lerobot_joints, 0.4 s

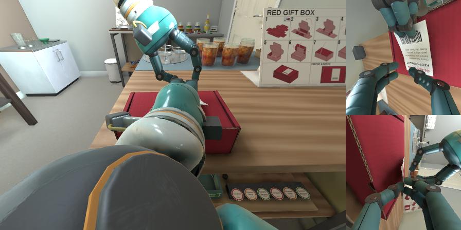R joints 21 5 -56 118 125 95 -127, 415 -48 118, 91 -26 -33, 35 2 94, 0, tips 0 -7 145, 12 8 146, -12 5 147. L joints 76 30 -59 71 -77 70 124, 499 -61 134, -14 -60 -78, 20 76 -62, 20, tips 0 20 145, 12 -18 146, -12 -18 147. Torso joints 487. Base. Head -4 37. Camera 195 -6 258, 80 -6 -60, -7 -100 0
{"right_j1.pos": 20.5, "right_j2.pos": 4.7, "right_j3.pos": -55.6, "right_j4.pos": 118.0, "right_j5.pos": 124.8, "right_j6.pos": 95.2, "right_j7.pos": -126.9, "right_grip.pos": 0, "right_thumb_x.pos": 0.0, "right_thumb_y.pos": -7.1, "right_thumb_z.pos": 145.2, "right_index_x.pos": 11.5, "right_index_y.pos": 7.5, "right_index_z.pos": 146.1, "right_middle_x.pos": -11.5, "right_middle_y.pos": 4.8, "right_middle_z.pos": 146.7, "left_j1.pos": 75.9, "left_j2.pos": 29.7, "left_j3.pos": -58.5, "left_j4.pos": 71.3, "left_j5.pos": -77.4, "left_j6.pos": 69.9, "left_j7.pos": 123.5, "left_grip.pos": 16, "left_thumb_x.pos": 0.0, "left_thumb_y.pos": 19.6, "left_thumb_z.pos": 145.4, "left_index_x.pos": 11.5, "left_index_y.pos": -17.6, "left_index_z.pos": 146.3, "left_middle_x.pos": -11.5, "left_middle_y.pos": -17.9, "left_middle_z.pos": 146.7, "t1.pos": 486.7, "forward.pos": 0.0, "left.pos": 0.0, "turn_left.pos": 0.0, "pan.pos": -4.0, "tilt.pos": 37.0}

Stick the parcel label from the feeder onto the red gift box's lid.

{"right_j1.pos": 20.3, "right_j2.pos": 5.0, "right_j3.pos": -55.6, "right_j4.pos": 117.9, "right_j5.pos": 124.7, "right_j6.pos": 95.0, "right_j7.pos": -126.6, "right_grip.pos": 0, "right_thumb_x.pos": 0.0, "right_thumb_y.pos": 1.3, "right_thumb_z.pos": 141.1, "right_index_x.pos": 11.5, "right_index_y.pos": 2.4, "right_index_z.pos": 143.9, "right_middle_x.pos": -11.5, "right_middle_y.pos": -2.0, "right_middle_z.pos": 143.8, "left_j1.pos": 74.7, "left_j2.pos": 29.2, "left_j3.pos": -59.1, "left_j4.pos": 71.0, "left_j5.pos": -78.0, "left_j6.pos": 68.8, "left_j7.pos": 122.8, "left_grip.pos": 16, "left_thumb_x.pos": 0.0, "left_thumb_y.pos": 19.3, "left_thumb_z.pos": 145.3, "left_index_x.pos": 11.5, "left_index_y.pos": -17.9, "left_index_z.pos": 146.4, "left_middle_x.pos": -11.5, "left_middle_y.pos": -17.9, "left_middle_z.pos": 147.0, "t1.pos": 486.7, "forward.pos": 0.1, "left.pos": 0.0, "turn_left.pos": 0.0, "pan.pos": -4.0, "tilt.pos": 37.0}
